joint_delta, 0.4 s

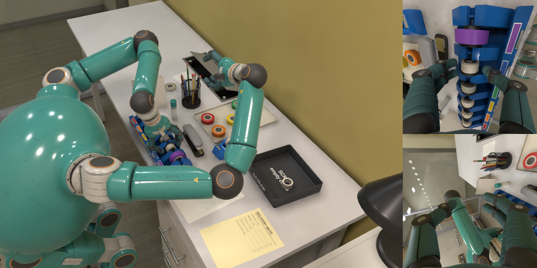R joints 111 61 -36 86 -48 72 -38, 541 -20 312, -11 91 -39, 2 -39 -92, 48, tips 0 -33 145, 12 32 146, -12 32 146. L joints 137 35 -79 125 -94 92 -59, 375 -41 58, 33 0 -94, -94 0 -33, 46, tips 0 32 145, 12 -31 147, -12 -31 147. Torso joints 274. Base. Camera 35 -934 985, 34 65 -68, 88 -47 0

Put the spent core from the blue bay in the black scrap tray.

R500500500500500500500501t500500500i500500500m500500500 L492499492499487496499472t500486500i500514500m500514500 B500500500
